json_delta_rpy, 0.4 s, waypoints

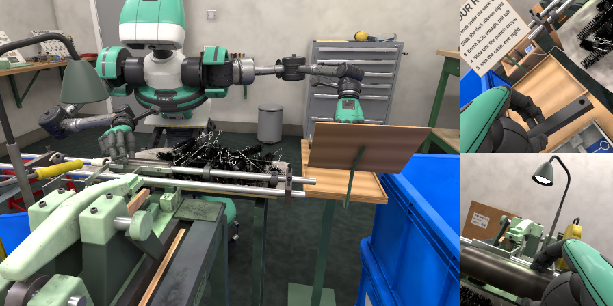R 640 36 765, 60 37 -71, 78 -8 62, 42, tips 15 20 124, 24 73 125, 7 79 125, -10 41 61, -21 40 55. L 449 613 763, 0 0 -100, -99 16 0, 12, tips 15 -35 123, 24 -62 125, 6 -62 125, -9 -40 60, -20 -39 55. Base. Camera 1318 376 1092, -92 -10 -39, -10 99 -1

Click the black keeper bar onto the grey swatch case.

{"right": {"position": {"x": 1.4, "y": -0.5, "z": -3.5}, "rotation": {"roll": 0.0, "pitch": 0.7, "yaw": -0.1}, "grip": 0.28, "thumb": {"thumb_x": 0.8, "thumb_y": 5.7, "thumb_z": -0.8}, "index": {"index_x": -0.5, "index_y": -2.4, "index_z": -0.7}, "middle": {"middle_x": -0.2, "middle_y": -2.7, "middle_z": -0.1}, "ring": {"ring_x": -0.1, "ring_y": 0.1, "ring_z": 0.1}, "little": {"little_x": 0.3, "little_y": 0.0, "little_z": 0.0}}, "left": {"position": {"x": -17.5, "y": -3.0, "z": 17.7}, "rotation": {"roll": -0.1, "pitch": 0.3, "yaw": -15.8}, "grip": 0.00, "thumb": {"thumb_x": 0.9, "thumb_y": -16.6, "thumb_z": -6.4}, "index": {"index_x": -2.2, "index_y": 11.0, "index_z": -4.1}, "middle": {"middle_x": -0.6, "middle_y": 9.5, "middle_z": -4.0}, "ring": {"ring_x": -0.5, "ring_y": -0.5, "ring_z": -2.7}, "little": {"little_x": -0.4, "little_y": -1.1, "little_z": -3.2}}}
